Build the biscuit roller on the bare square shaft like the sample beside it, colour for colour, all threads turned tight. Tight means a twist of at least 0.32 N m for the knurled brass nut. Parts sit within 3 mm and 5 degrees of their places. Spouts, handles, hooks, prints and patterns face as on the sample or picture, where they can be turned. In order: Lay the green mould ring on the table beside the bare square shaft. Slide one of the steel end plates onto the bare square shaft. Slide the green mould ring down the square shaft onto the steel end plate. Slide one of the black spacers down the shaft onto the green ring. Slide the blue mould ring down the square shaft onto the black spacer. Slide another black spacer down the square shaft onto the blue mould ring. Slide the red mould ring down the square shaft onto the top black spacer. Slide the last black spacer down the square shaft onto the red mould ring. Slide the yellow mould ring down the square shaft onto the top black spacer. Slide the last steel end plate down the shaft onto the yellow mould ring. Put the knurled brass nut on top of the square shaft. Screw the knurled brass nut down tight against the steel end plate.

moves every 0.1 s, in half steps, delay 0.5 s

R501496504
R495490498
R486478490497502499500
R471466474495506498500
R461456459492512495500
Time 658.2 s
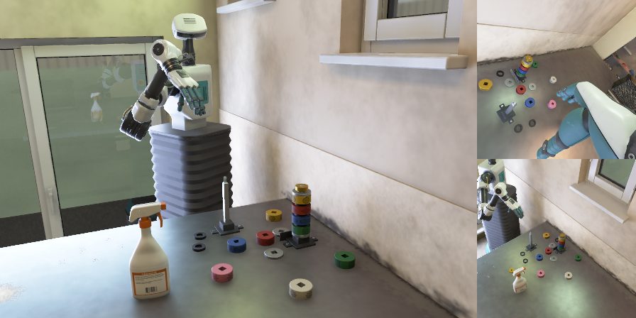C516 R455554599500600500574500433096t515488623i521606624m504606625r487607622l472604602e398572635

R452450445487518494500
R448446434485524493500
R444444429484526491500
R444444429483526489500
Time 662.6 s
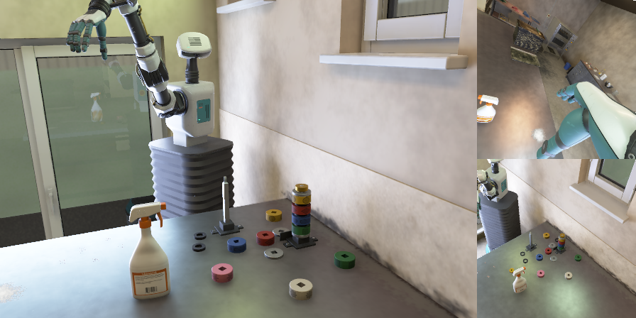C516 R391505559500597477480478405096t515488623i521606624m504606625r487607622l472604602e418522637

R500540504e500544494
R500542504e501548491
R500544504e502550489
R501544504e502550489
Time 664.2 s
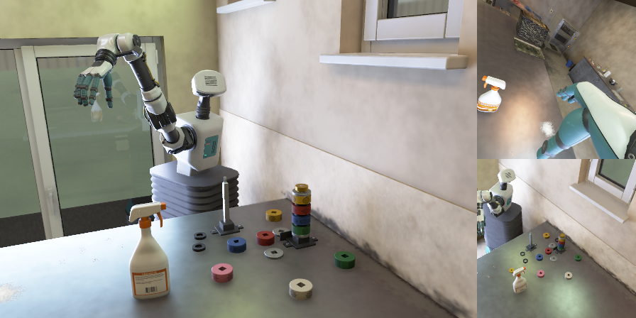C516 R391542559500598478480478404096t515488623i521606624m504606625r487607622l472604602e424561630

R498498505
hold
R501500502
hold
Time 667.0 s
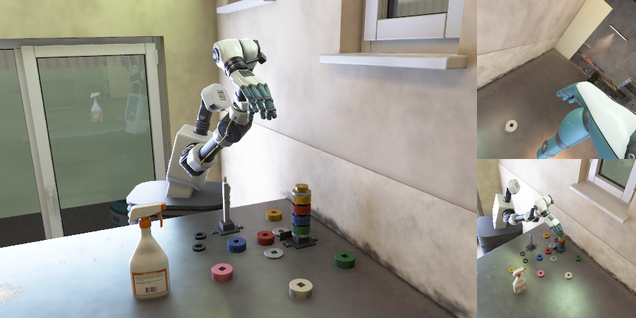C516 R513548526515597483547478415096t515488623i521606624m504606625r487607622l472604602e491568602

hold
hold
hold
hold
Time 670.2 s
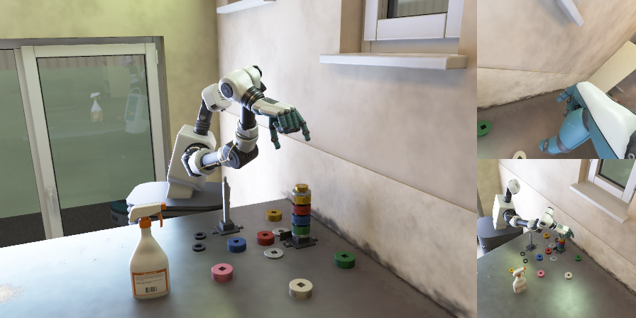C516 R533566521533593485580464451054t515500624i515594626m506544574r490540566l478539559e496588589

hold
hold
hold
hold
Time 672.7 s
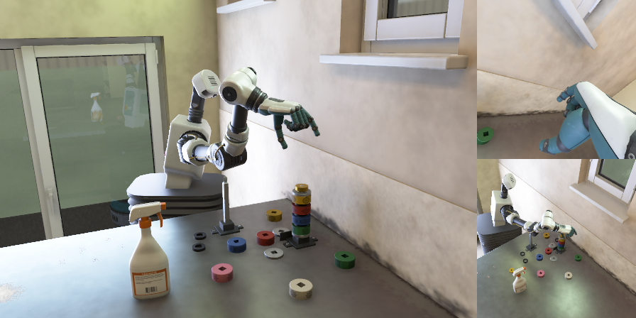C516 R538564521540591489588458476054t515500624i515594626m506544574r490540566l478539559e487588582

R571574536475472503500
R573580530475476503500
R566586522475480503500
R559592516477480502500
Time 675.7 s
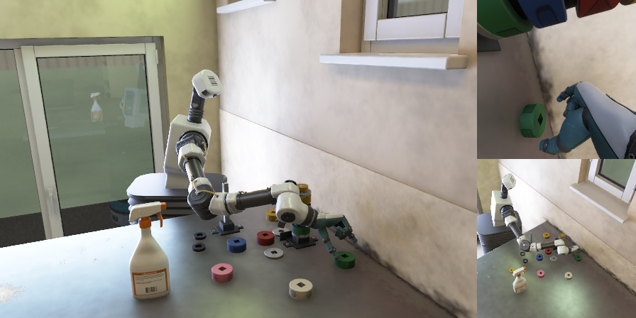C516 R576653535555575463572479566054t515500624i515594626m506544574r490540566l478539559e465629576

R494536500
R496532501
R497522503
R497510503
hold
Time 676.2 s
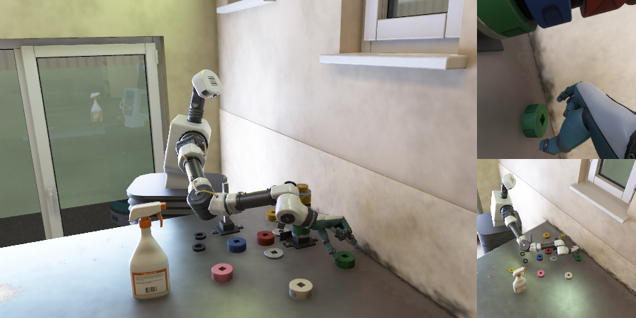C516 R575655535555575464572479566054t515500624i515594626m506544574r490540566l478539559e465629576

hold
Rt502505500i500497499
hold
Rt502506500i500496500
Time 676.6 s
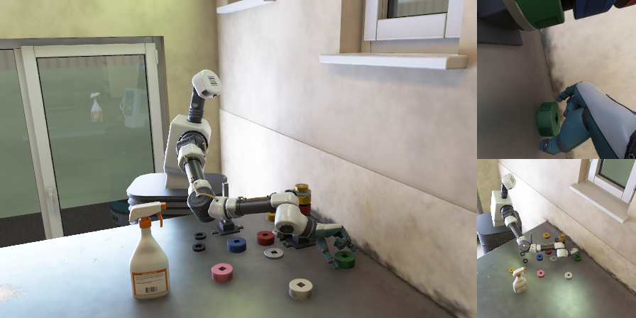C516 R575662535556575464571479567054t515500624i515594626m506544574r490540566l478539559e464632577

Rt502506500i500493500
Rt502506500
Rt502506500i500495500
Rt502501500i500494500
Rt502504500r500500499
Rt502513500i501488500m500500498r500500497l501501498
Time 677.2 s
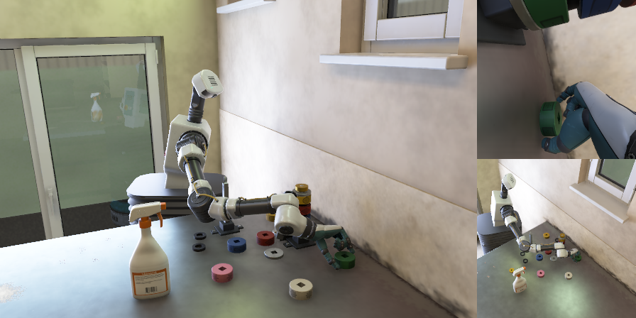C516 R575662535556575464572479567048t513504624i515591625m506544574r490540566l478539559e465632577

Rt503521499i502481498m500500497
Rt503522498i502480497m500500497r500500497l501501497
Rt502522498i501479497m500500497r500500497
Ri501479497m500500497r500500497l500500498
Rm500500497r500500497l500500498
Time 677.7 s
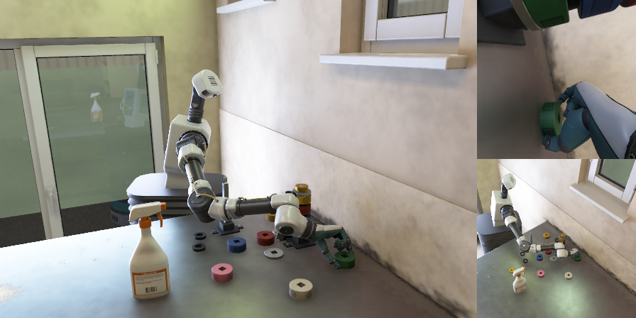C516 R575663535556575464571479567041t513508624i515583625m506544574r490540566l478539559e465632577

Rm500500497r500500497l500500498
hold
R497486503t503522497m500500497r500501497l500501498
R497468503
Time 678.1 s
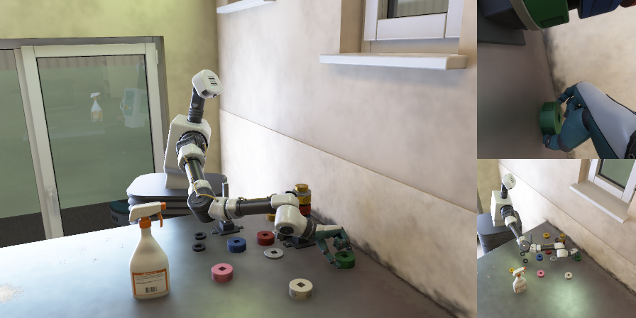C516 R575663535556575464571479567039t513509624i515582625m506544570r490540562l479540556e465632577

R494442502500502500500
R490416502m500501498r500501499l500501499
R484404502500504500500
R482404503499504498500
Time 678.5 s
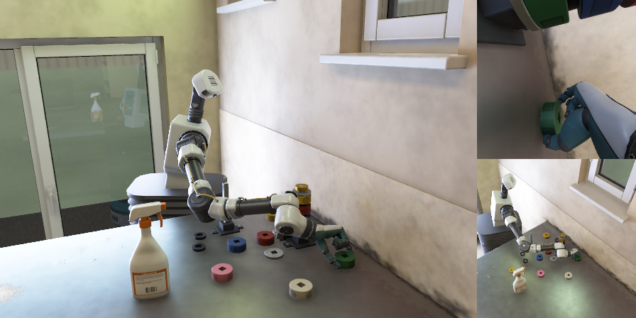C516 R575663535556575464571479567039t513509624i515582625m506544566r490540559l479540553e465632577

R484420504499504498500t500522497r500501499
R488438502
R493462503
R494480502
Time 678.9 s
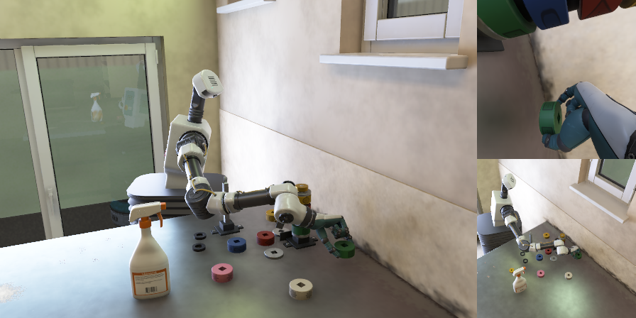C516 R574651535555575463572479566039t515509624i515582625m506545563r490541557l478542552e463628575

hold
R496494501
hold
hold
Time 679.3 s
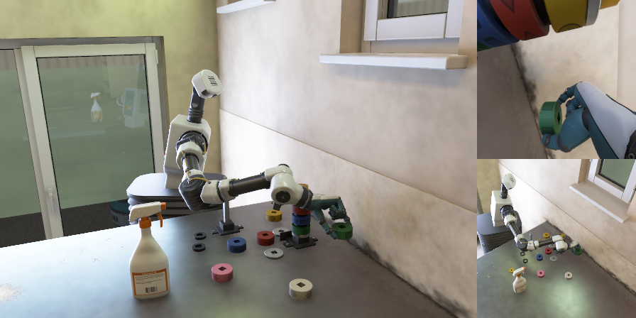C516 R572637534555574462574479564039t514509624i515582625m506545563r490542556l478542551e459618572

hold
hold
hold
R496498506
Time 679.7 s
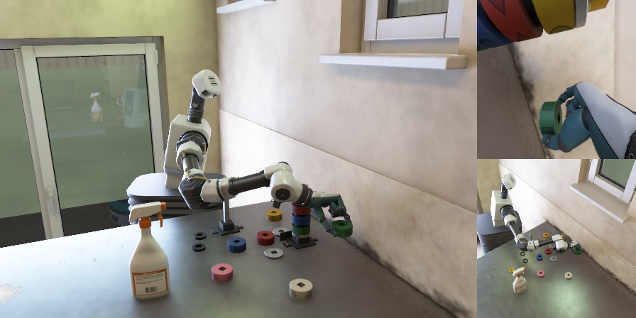C516 R572636534555574462574479564039t514509624i515582625m506545563r490542556l478542551e459618572

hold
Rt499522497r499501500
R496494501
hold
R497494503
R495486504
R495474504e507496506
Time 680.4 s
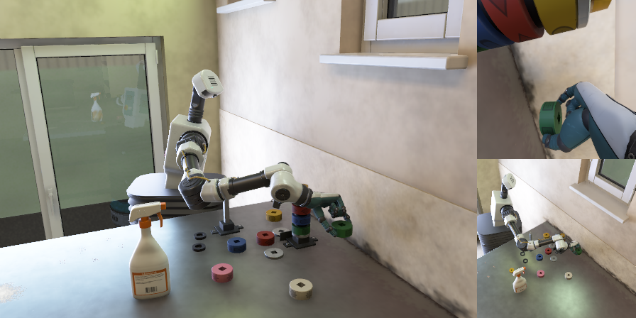C516 R572636535555574462574479564039t514509624i515582625m506545563r490542556l478542551e458617572

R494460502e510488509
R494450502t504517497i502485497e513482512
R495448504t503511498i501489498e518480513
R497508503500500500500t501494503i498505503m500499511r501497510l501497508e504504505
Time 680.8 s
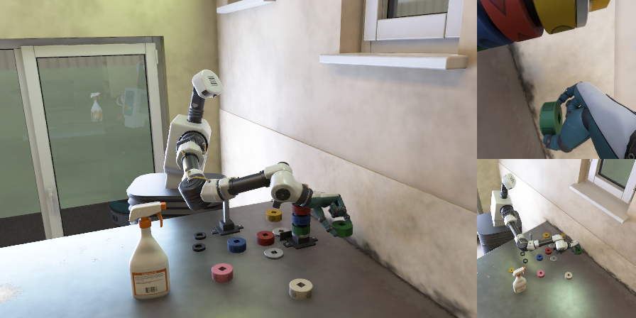C516 R572636534555574462574479564039t512509624i515582625m506545563r490543556l478542551e459618572

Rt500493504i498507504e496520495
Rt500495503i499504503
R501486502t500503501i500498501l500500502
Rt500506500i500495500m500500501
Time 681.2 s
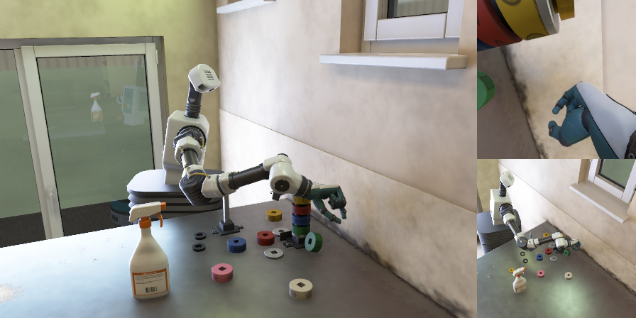C516 R571628534555574462573478564002t515535621i517558622m506545563r490543556l478542551e460614573

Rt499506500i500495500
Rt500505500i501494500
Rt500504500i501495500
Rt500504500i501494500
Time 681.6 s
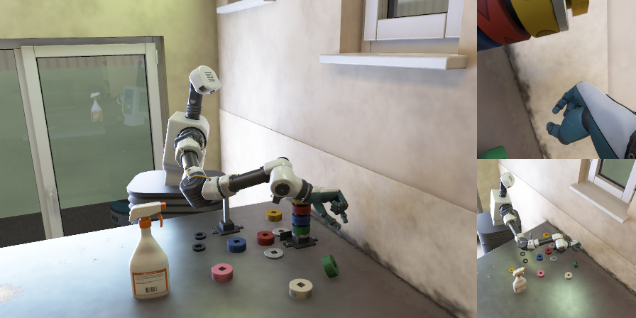C516 R571632534555575462574479564009t515530624i516563625m506544573r491540566l479539559e460616573

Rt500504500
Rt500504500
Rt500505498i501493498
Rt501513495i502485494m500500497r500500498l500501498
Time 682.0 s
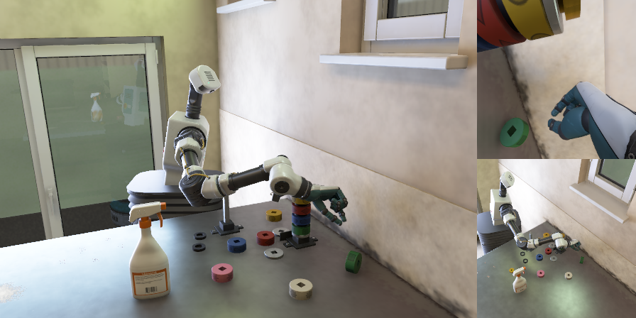C516 R571630534555574462574478564000t515537624i516556626m506544574r491540566l479539559e459615573

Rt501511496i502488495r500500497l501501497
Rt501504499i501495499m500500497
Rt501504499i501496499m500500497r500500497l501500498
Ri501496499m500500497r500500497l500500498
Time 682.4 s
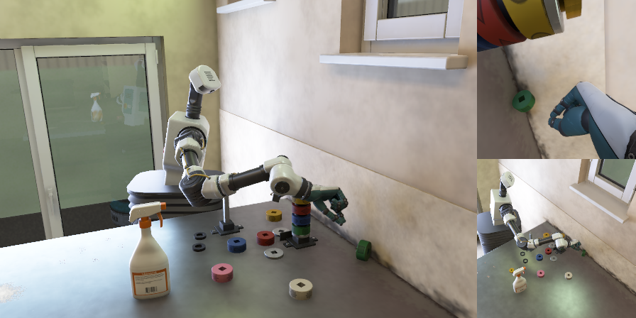C516 R571630534555574462573478564000t515540625i517553626m506544574r491540566l479539559e459615573

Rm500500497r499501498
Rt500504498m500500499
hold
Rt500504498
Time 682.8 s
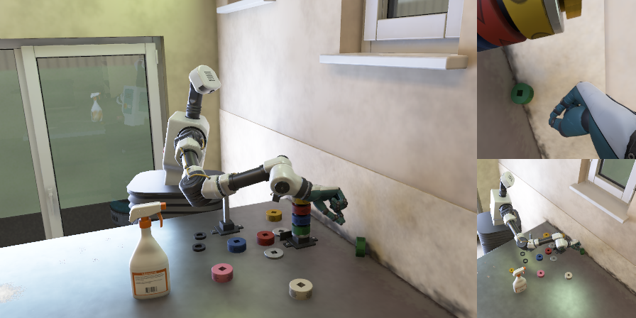C516 R571630534555574462573478564000t515540624i517551625m507544571r491540563l479540557e459615573

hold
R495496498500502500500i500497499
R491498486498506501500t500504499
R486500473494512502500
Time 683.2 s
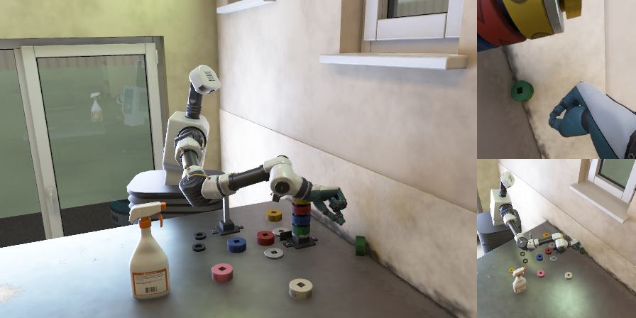C516 R571630534555574462573478564000t515540624i517551626m507544568r490541561l479540555e459615573

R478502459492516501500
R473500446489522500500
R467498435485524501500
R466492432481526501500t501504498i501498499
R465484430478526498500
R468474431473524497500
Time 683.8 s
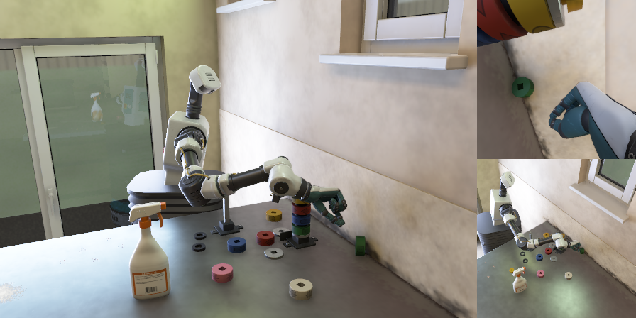C516 R570631531553574459576480562000t514539624i517550625m507544568r490541561l479540555e459615573

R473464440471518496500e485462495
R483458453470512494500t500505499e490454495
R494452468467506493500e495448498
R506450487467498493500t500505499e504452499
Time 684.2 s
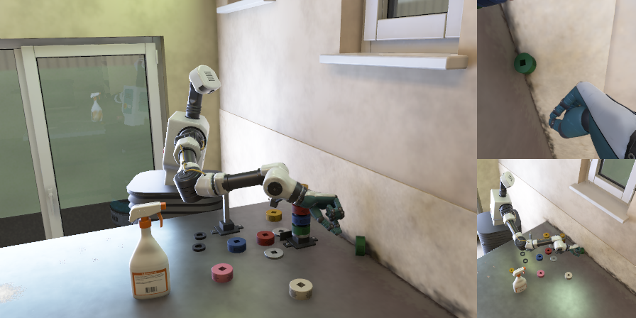C516 R565631518545570444585486550000t515539624i517550625m507544568r490541561l479540555e454610571

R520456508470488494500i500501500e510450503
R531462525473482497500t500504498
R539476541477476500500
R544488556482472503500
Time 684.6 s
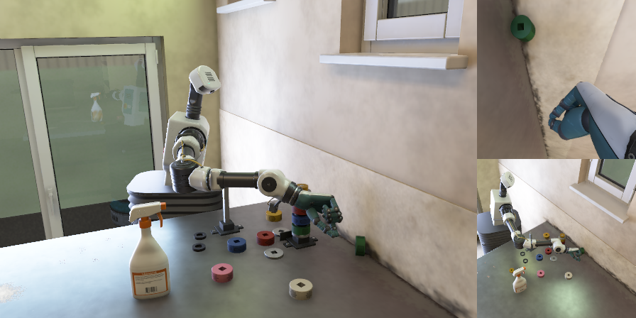C516 R560626505538558428591491541000t515538624i518549625m507544568r490541561l479540555e451601570

R546500566487470505500
R544512571490470508500
R537520571493470511500
R531526565496472512500
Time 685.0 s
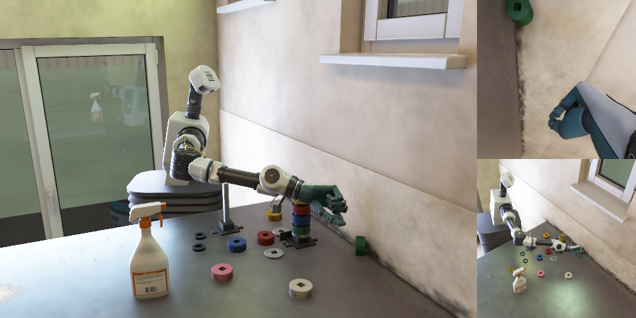C516 R564616503544539419588497547000t515538624i518549625m507544568r490541561l479540555e452591570

R521526556500476511500
R516520548501482508500
R508514533500488506500
R501506521
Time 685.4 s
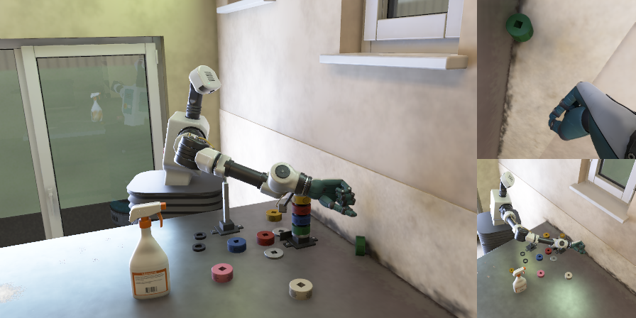C516 R575616515559532425577506563000t515537624i518549625m507544568r490541561l479540555e458583572

R496498508500496500500t500504499
Ri500502500
R496496501500500500500
hold
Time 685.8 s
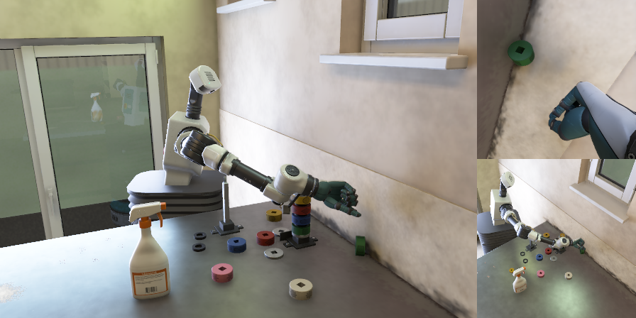C516 R581622526568535435565513575000t515537624i518549625m507544568r490541561l479540555e463580574

hold
R497504503e504512500
R497522503e503532497
R497542503501500502500e502556495
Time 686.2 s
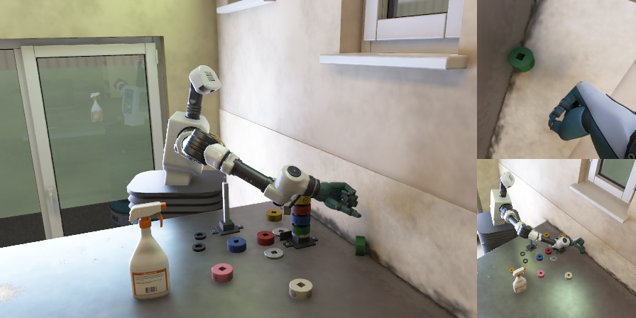C516 R582623529570536438562513577000t515537624i518549625m507544568r490541561l479540555e464580574

R498544501t500503499i500502500e499568492
R496534501i500502500e495572491
R494512502499500498500i500502500e491556493
R493492503i500502500
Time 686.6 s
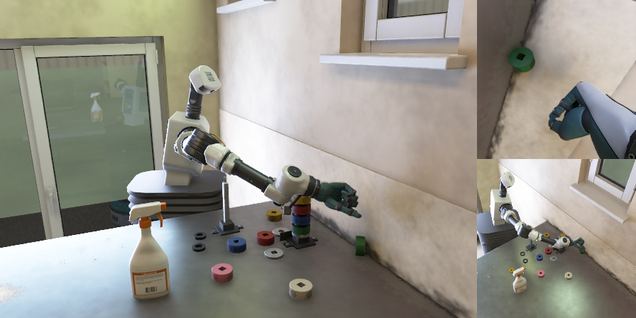C516 R582624529569536438562513577000t515537624i518549625m507544568r490541561l479540555e464580574

Ri500502500
Ri500502500
Ri500502500
Ri500502500
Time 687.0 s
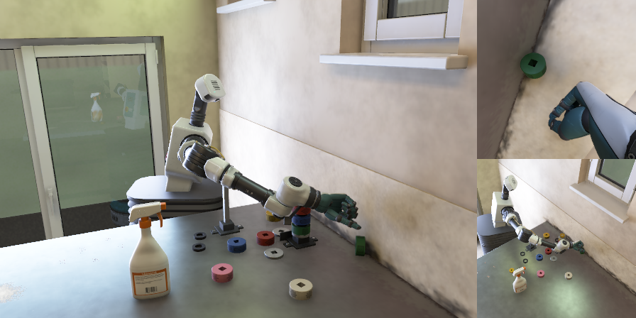C516 R582634529569537438562514577000t514537624i518549625m507544568r490541561l479540555e464593572

R495496504i501502500
R494494513502496499500t500495500i500511502m500500501r500500501l500500501
R493496522505492502500t499477501i498530504m500500504r500500502l500500502
R492502531508486505500t500466500i497539502m500500506r500499503
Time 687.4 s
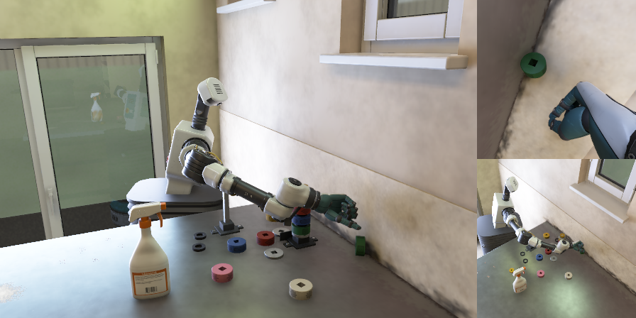C516 R582633529569537438562514577000t514537624i518549625m507544568r490541561l479540555e463596572

R492508535514480508500t500470500i497534499r500499503l500500502
R492516541517474511500t500484499i498520497r500500502l500500502
R489520545517472511500i499510497r500500502
R486526548517470511500t501500500
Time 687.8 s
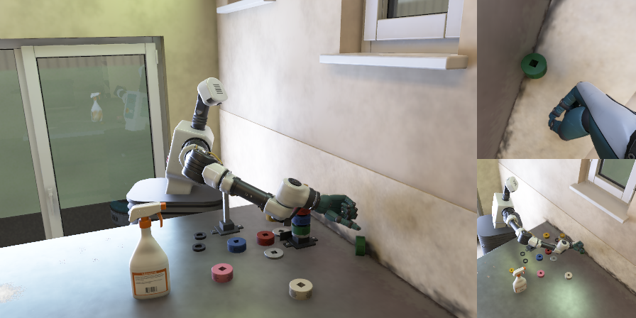C516 R582633529570537438562513578000t514537624i519550625m507544568r490541561l479540555e462596572

R484530549517468511500i500502498r500500501
R486538544515472512500i500501499l501499501
R489544538511478511500
R491544529507486506500
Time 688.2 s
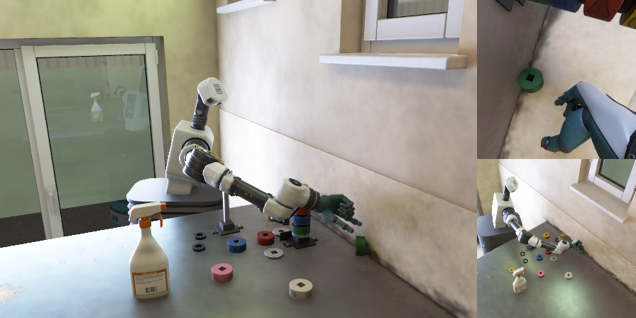C516 R582636536575545452550509586047t514503624i516586628m507544574r490540565l478540558e464595572

R492532520t500501500i500499499
R493518511
hold
hold
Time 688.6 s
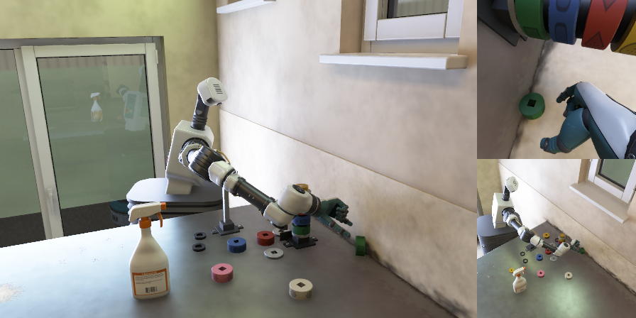C516 R580643546579556473531502595050t515502624i515591626m507544574r490540566l478540559e470594574

hold
R505500502
R511506502
R518514502498502501500
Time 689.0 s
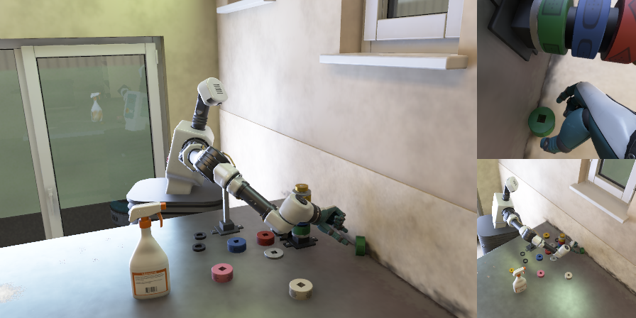C516 R579651550579558480525500597049t515503624i515590625m507544574r490540566l479539559e472595574

R522516501
R523514498500502500500
R520512497
R518512497
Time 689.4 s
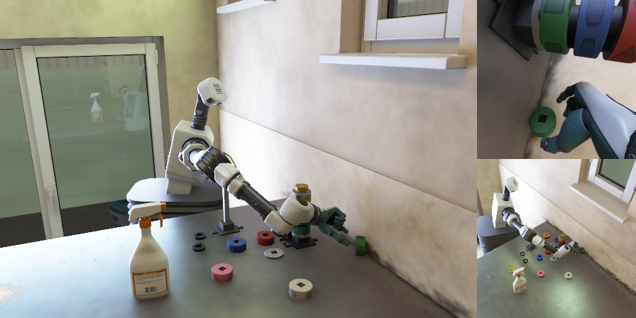C516 R580652550579558480525500597049t515503624i515590625m507544574r490540566l479539559e473595575

R516510498
R513508500
R509504501
hold
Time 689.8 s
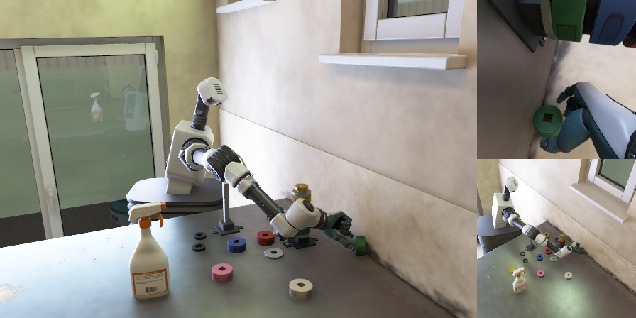C516 R585656549578559479526500597049t515503624i515590625m507544574r490540566l479539559e481595578

R499496503
hold
Rt500506500i500493500
hold
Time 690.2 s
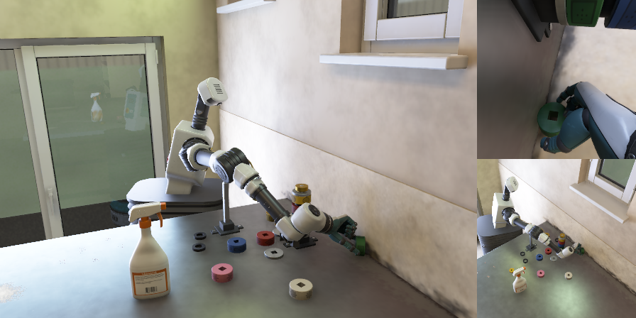C516 R588659548578559479526500597049t515503624i515590625m507544574r490540566l479539559e488598581

Rt500505500i500493500
Rt500505500i500500501
Rt500503500i500496500
Rt501511500i501487500m500500498r500501498l500500498
Rt501517499i502479498m500500497r500500497
